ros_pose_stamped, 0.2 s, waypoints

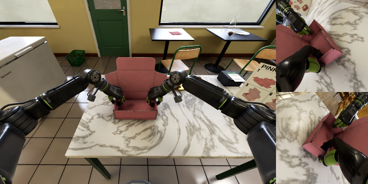R 521 -93 50, 14 -10 -99, 0 99 -10, 5, tips 15 38 123, 24 57 125, 6 57 124, -10 43 56, -22 42 51. L 523 134 51, 14 11 -98, -2 99 11, 5, tips 14 -39 124, 22 -60 123, 6 -58 125, -11 -43 56, -22 -42 50. Base. Camera 97 2 548, 73 1 -69, 1 -100 0
right_pose: {position: {x: 0.5212, y: -0.0926, z: 0.0496}, orientation: {x: -0.001, y: 0.996, z: -0.050, w: 0.070}}
right_gripper: {position: 0.0046}
right_thumb: {thumb_x: 0.0153, thumb_y: 0.0375, thumb_z: 0.1231}
right_index: {index_x: 0.0239, index_y: 0.0571, index_z: 0.1248}
right_middle: {middle_x: 0.0062, middle_y: 0.0572, middle_z: 0.1243}
right_ring: {ring_x: -0.0105, ring_y: 0.0426, ring_z: 0.0563}
right_little: {little_x: -0.0219, little_y: 0.0415, little_z: 0.0512}
left_pose: {position: {x: 0.5231, y: 0.1336, z: 0.0515}, orientation: {x: -0.005, y: 0.996, z: 0.053, w: 0.072}}
left_gripper: {position: 0.0050}
left_thumb: {thumb_x: 0.0142, thumb_y: -0.0391, thumb_z: 0.1239}
left_index: {index_x: 0.0223, index_y: -0.0598, index_z: 0.1229}
left_middle: {middle_x: 0.0057, middle_y: -0.0584, middle_z: 0.1248}
left_ring: {ring_x: -0.0105, ring_y: -0.0431, ring_z: 0.0558}
left_little: {little_x: -0.0223, little_y: -0.0418, little_z: 0.0504}
base: {forward: 0.0000, left: 0.0000, turn_left: 0.000}

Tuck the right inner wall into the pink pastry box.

right_pose: {position: {x: 0.5254, y: -0.0925, z: 0.0471}, orientation: {x: -0.001, y: 0.996, z: -0.050, w: 0.068}}
right_gripper: {position: 0.0000}
right_thumb: {thumb_x: 0.0175, thumb_y: 0.0550, thumb_z: 0.1159}
right_index: {index_x: 0.0216, index_y: 0.0478, index_z: 0.1211}
right_middle: {middle_x: 0.0061, middle_y: 0.0502, middle_z: 0.1207}
right_ring: {ring_x: -0.0107, ring_y: 0.0428, ring_z: 0.0565}
right_little: {little_x: -0.0216, little_y: 0.0415, little_z: 0.0513}
left_pose: {position: {x: 0.5273, y: 0.1327, z: 0.0483}, orientation: {x: -0.005, y: 0.996, z: 0.053, w: 0.070}}
left_gripper: {position: 0.0000}
left_thumb: {thumb_x: 0.0163, thumb_y: -0.0582, thumb_z: 0.1162}
left_index: {index_x: 0.0222, index_y: -0.0586, index_z: 0.1224}
left_middle: {middle_x: 0.0052, middle_y: -0.0459, middle_z: 0.1193}
left_ring: {ring_x: -0.0107, ring_y: -0.0433, ring_z: 0.0557}
left_little: {little_x: -0.0219, little_y: -0.0418, little_z: 0.0503}
base: {forward: 0.0335, left: -0.0044, turn_left: 0.002}
